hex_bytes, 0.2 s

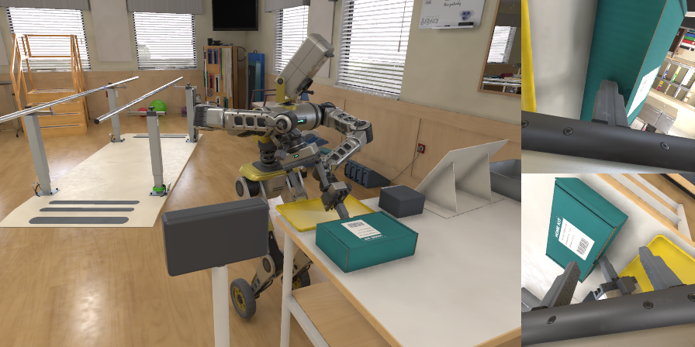R 160 410 989, 40 90 -18, -82 44 37, 80. L 290 548 1023, 32 57 -76, 21 -82 -53, 0. Base. Camera 1399, 0 35 94, 100 -1 0

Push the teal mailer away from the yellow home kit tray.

80080080080080080046680487089782D7F87F2FFF800800800
